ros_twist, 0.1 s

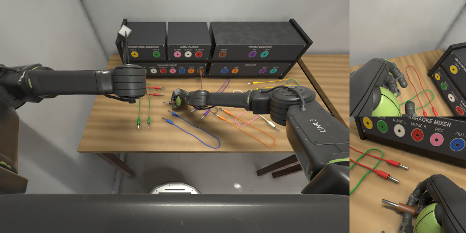R 563 16 3, -5 52 -85, 100 10 -1, 0, tips 18 36 105, 19 56 106, 7 45 65, -10 41 58, -22 41 53. L 488 151 271, 71 -24 -66, -17 -97 17, 14, tips 17 -26 106, 18 -67 108, 6 -43 75, -10 -40 66, -21 -39 60. Base. Head 0 58. Camera 93 1 640, 52 0 -85, 0 -100 0

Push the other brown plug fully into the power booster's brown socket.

right_twist: {linear: {x: 0.014, y: -0.067, z: 0.129}, angular: {x: -0.01, y: 0.13, z: -0.72}}
right_gripper: {position: 0.000}
right_thumb: {thumb_x: -0.009, thumb_y: -0.035, thumb_z: 0.037}
right_index: {index_x: -0.010, index_y: 0.030, index_z: 0.037}
right_middle: {middle_x: 0.000, middle_y: 0.000, middle_z: 0.000}
right_ring: {ring_x: 0.000, ring_y: 0.004, ring_z: -0.015}
right_little: {little_x: 0.000, little_y: 0.000, little_z: 0.000}
left_twist: {linear: {x: 0.000, y: 0.000, z: 0.000}, angular: {x: 0.00, y: 0.00, z: 0.00}}
left_gripper: {position: 0.015}
left_thumb: {thumb_x: 0.000, thumb_y: 0.000, thumb_z: 0.000}
left_index: {index_x: 0.000, index_y: 0.000, index_z: 0.000}
left_middle: {middle_x: 0.000, middle_y: 0.000, middle_z: 0.000}
left_ring: {ring_x: 0.000, ring_y: 0.000, ring_z: 0.000}
left_little: {little_x: 0.000, little_y: 0.000, little_z: 0.000}
cmd_vel: {linear: {x: 0.000, y: 0.000}, angular: {z: 0.00}}
head: {pan: 0.00, tilt: 0.00}
